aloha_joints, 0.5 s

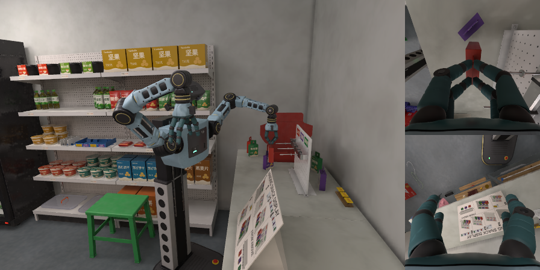R joints 19 137 11 98 -37 111 104, 303 -365 462, 0 0 -100, 0 100 0, 112, tips 19 -66 131, 19 66 131, -19 66 131, -19 -66 131. L joints 2 124 -12 99 -57 77 24, 394 483 229, 0 0 -100, 93 38 0, 0, tips 19 7 130, 19 -6 131, -19 -6 130, -19 6 130. Torso joints 704. Base. Camera 863 -1096 701, -53 81 -25, 84 54 -4
[0.040, 2.162, -0.202, 1.735, -0.998, 1.352, 0.413, 0.00, 0.019, 0.007, 0.130, 0.019, -0.006, 0.131, -0.019, -0.006, 0.130, -0.019, 0.006, 0.130, 0.336, 2.398, 0.195, 1.705, -0.644, 1.929, 1.821, 1.00, 0.019, -0.066, 0.131, 0.019, 0.066, 0.131, -0.019, 0.066, 0.131, -0.019, -0.066, 0.131, 0.704, 0.000, 0.000, 0.000]

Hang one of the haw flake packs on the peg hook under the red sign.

[-0.172, 2.175, -0.038, 1.565, -0.954, 1.390, 0.376, 0.00, 0.019, -0.007, 0.124, 0.019, 0.017, 0.117, -0.019, 0.014, 0.118, -0.019, -0.015, 0.118, 0.335, 2.398, 0.195, 1.705, -0.644, 1.928, 1.821, 1.00, 0.019, -0.066, 0.131, 0.019, 0.066, 0.131, -0.019, 0.066, 0.131, -0.019, -0.066, 0.131, 0.704, 0.000, 0.000, 0.000]
